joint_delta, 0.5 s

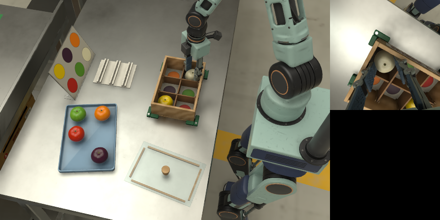R joints 47 31 19 129 -24 23 -56, 345 -184 60, 0 1 -100, -74 67 0, 47. Torso joints 435. Base. Camera 200 723 1174, 15 -53 -84, -96 -27 0

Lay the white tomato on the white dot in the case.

R498502498500499499502503 B500500500
